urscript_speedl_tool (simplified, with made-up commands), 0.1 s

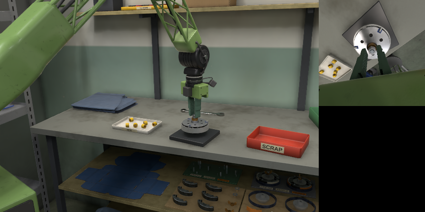R 122 423 1202, 0 100 0, 57 0 -82, 25. Base. Camera 511, -1 30 96, 100 4 0

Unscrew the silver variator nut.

speedl(in_tool([-0.001, 0.001, -0.004, 0.00, 0.00, 1.02]), a=5)
rq_move(177)
set_base([0.000, 0.000, 0.00])
